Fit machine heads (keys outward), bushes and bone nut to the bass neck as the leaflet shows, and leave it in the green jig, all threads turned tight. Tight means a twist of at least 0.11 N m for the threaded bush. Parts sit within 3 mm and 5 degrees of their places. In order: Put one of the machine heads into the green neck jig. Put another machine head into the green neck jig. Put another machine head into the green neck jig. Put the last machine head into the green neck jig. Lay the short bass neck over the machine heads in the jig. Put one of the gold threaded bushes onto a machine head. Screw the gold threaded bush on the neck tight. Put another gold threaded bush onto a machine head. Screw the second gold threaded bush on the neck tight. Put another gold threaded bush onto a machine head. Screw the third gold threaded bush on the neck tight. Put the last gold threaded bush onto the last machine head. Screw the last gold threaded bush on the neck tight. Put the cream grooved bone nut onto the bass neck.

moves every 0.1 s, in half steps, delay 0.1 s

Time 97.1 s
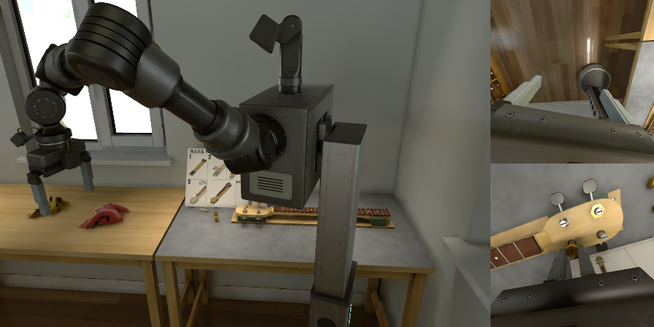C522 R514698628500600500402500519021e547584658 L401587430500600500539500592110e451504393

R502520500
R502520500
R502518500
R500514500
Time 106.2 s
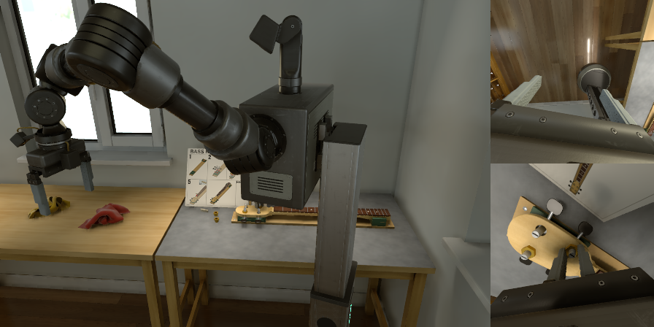C522 R514704628500600499586500550021e551592656 L401587430500600500539500592110e452504393

R500500502502612500500e506504499
R500500502500610500500
R500500502500610500500
R502500502500612500500
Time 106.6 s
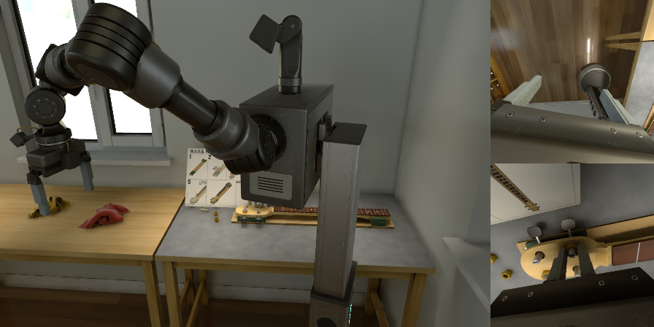C522 R514704628500600500598500482021e552593656 L401587430500600500539500592110e452504393

R502500502500610500500e504502499
R502500502500610500500
R502500500500610500500
R502500500500612500500
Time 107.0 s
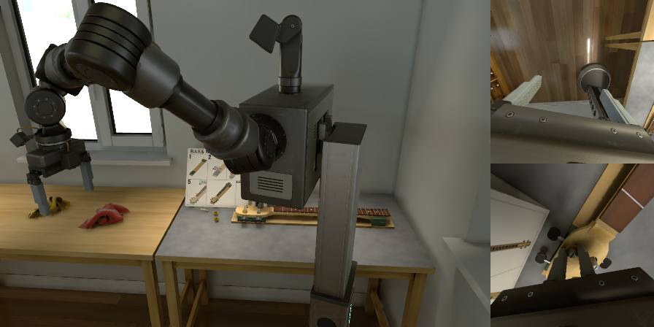C522 R514704628500600500547500412021e554594655 L401587430500600500539500592110e451504393

R502500500500612500500
R502500500500610500500e502502500
R502500500500610500500
R502500500500610500500
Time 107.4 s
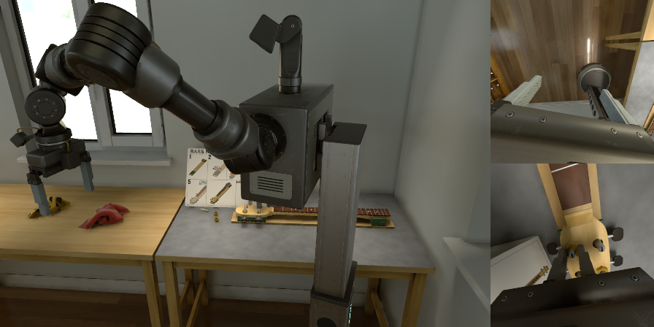C522 R514704628500600500478500402021e555595655 L401587430500600500539500592110e452504393

R502500500500604500511
R502500500500566500500
hold
hold
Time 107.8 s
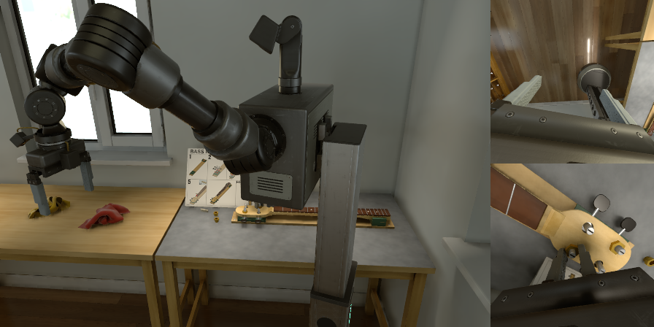C522 R514704628500600500421500438031e556596655 L401587430500600500539500592110e452504393

R498500498498492500500
R498500498500456500500
R500500500500414500500
R500500500500394500500e489492502
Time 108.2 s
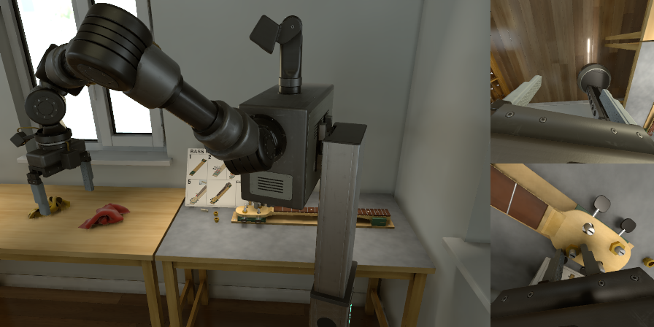C522 R514704628500600500429500430032e556596655 L401587430500600500539500592110e452504393

R500498502500390500500
R500500500500390500500
R500500500500390500500
R500500500502390500500
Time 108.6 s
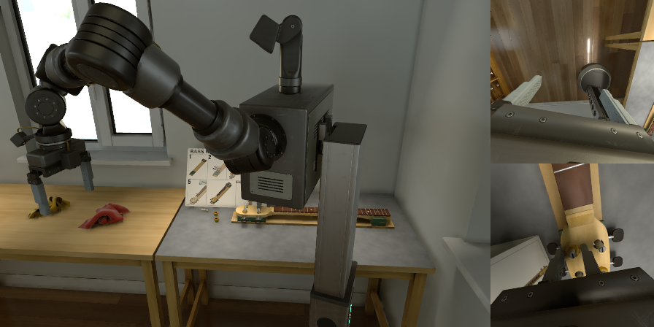C522 R514704628500600500500500400032e555595655 L401587430500600500539500592110e452504393

R500500500502390500500e489492502
R500500498500390500500
R500498500500390500500
R500500500500390500500
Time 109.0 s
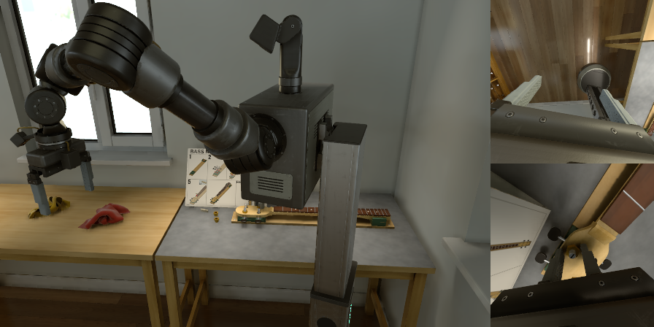C522 R514704628500600500578500438032e553593656 L401587430500600500539500592110e451504393

R500500500500390500500
R500500500500390500500e489494502
R500498500500390500500
R500500500500390500500
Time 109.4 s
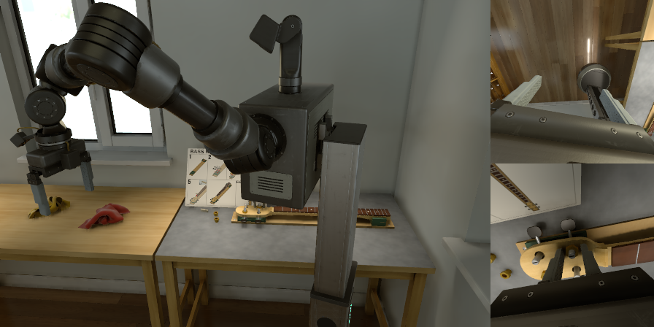C522 R514704628500600500600500504032e552593656 L402587430500600500539500592110e451504393

R502500500502390500500
R500500500502388500500e489492502
R500500500500390500500
R500500500500390500500
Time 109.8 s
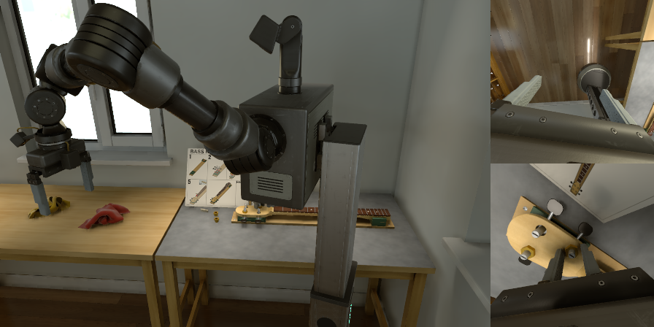C522 R514704628500600500566500575032e550592656 L401587430500600500539500592110e452504393

R500500500500390500500
R500500500500390500500e489490502
R500500500500390500500
R500498500500390500500
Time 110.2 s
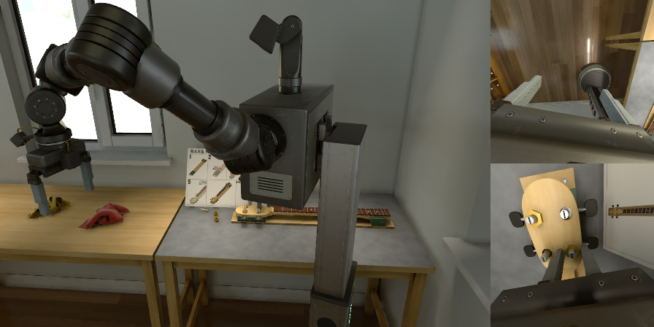C522 R514704628500600500492500600032e548590657 L401587430500600500539500592110e452504393

R500498500500390500500
R500500500500390500500
R500500500500398500500e487490502
R500500500500436500500
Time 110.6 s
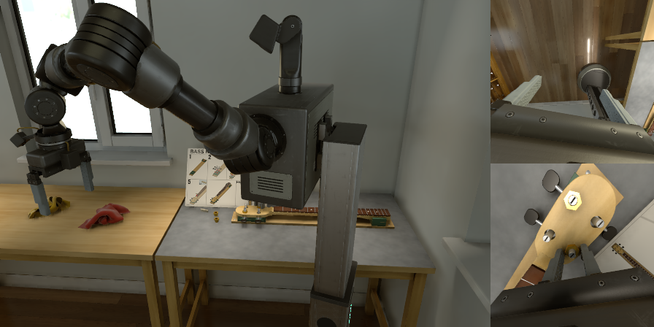C522 R514704628500600500423500563032e547589657 L401587430500600500539500592110e451504393

R500500500500474500500
hold
R500500500500500500468
hold
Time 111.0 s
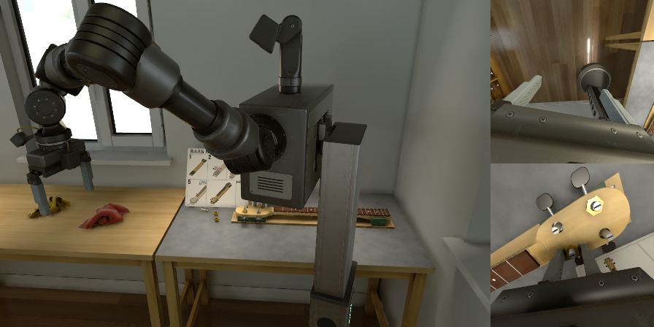C522 R514704628500600500407500538032e545588657 L401587430500600500539500592110e451504393

hold
hold
hold
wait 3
R500500500500546500500
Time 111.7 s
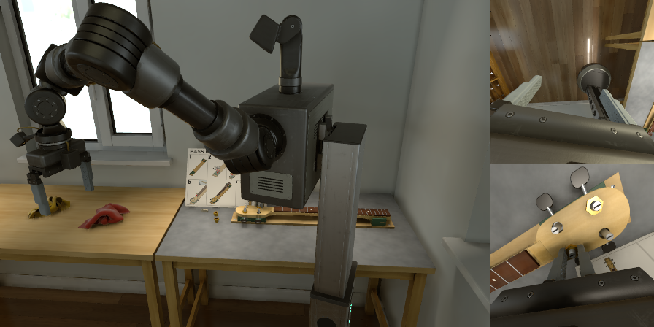C522 R514704628500600500408500538021e545588657 L401587430500600500539500592110e452504393

R500500500500590500500
R500500500500610500500
R500500500500610500500
R500500500500610500500
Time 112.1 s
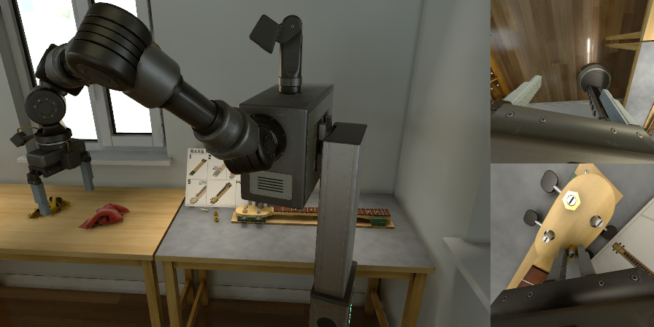C522 R514704628500600500439500579021e547589657 L401587430500600500539500592110e451504393

R500500500500610500500e506502501
R500500500500610500500
R500500500500610500500
R500500500500610500500
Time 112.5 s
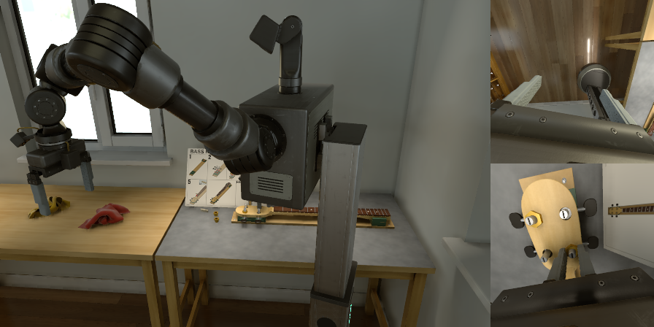C522 R514704628500600500514500599021e549590657 L401587430500600500539500592110e452504393

R500500500500610500500
R500500502500610500500e506504499
R500500502500610500500
R500500502500612500500
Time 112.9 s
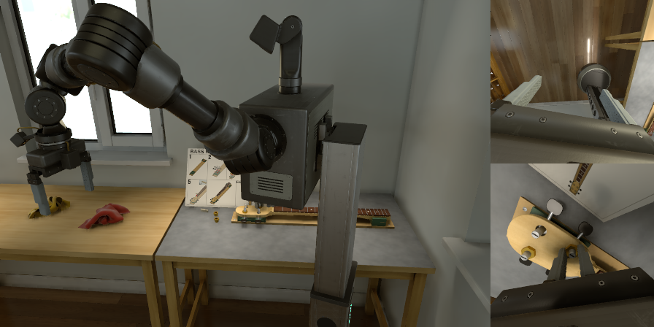C522 R514704628500600500581500559021e550592656 L402587430500600500539500592110e452504393

R500500502500612500500
R500500502502610500500e506504499
R502500502502610500500
R502500502500610500500
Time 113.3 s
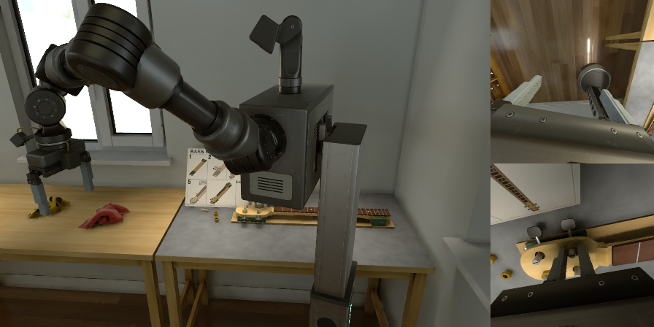C522 R514704628500600500598500482021e552593656 L401587430500600500539500592110e452504393

R502500502500610500500e506502499
R502500502500610500500
R502500500500610500500
R502500500500612500500
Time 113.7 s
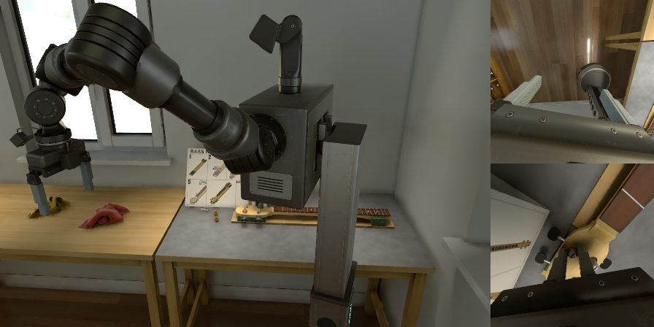C522 R514704628500600500556500417021e553594655 L401587430500600500539500592110e452504393

R502500500500610500500
R502500500500610500500e502504498
R502500500500610500500
R502500500500610500500
